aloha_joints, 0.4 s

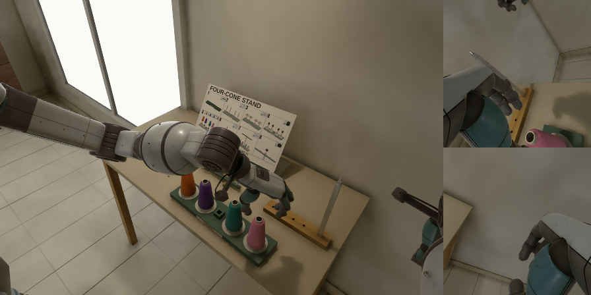R joints 87 68 -79 90 66 -49 28, 776 -496 242, -1 -1 -100, 100 0 -1, 20, tips 24 30 133, 25 87 135, 9 54 93. L joints 58 13 -62 110 17 -85 32, 608 -169 183, 11 8 -99, -81 58 -5, 64, tips 21 -16 153, 34 -99 154, 9 -100 154. Torso joints 520. Base. Camera 204 -492 789, 49 62 -61, 79 -61 1
[1.017, 0.231, -1.075, 1.915, 0.304, -1.480, 0.555, 0.54, 0.021, -0.016, 0.153, 0.034, -0.099, 0.154, 0.009, -0.100, 0.154, 1.527, 1.189, -1.385, 1.564, 1.152, -0.857, 0.492, 0.17, 0.024, 0.030, 0.133, 0.025, 0.087, 0.135, 0.009, 0.054, 0.093, 0.520, 0.000, 0.000, 0.000]

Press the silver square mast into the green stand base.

[1.105, 0.190, -1.198, 1.873, 0.176, -1.445, 0.432, 0.54, 0.021, -0.016, 0.153, 0.034, -0.100, 0.155, 0.009, -0.100, 0.154, 1.527, 1.190, -1.384, 1.565, 1.152, -0.857, 0.493, 0.17, 0.024, 0.029, 0.133, 0.025, 0.087, 0.135, 0.009, 0.054, 0.092, 0.520, 0.000, 0.000, 0.000]
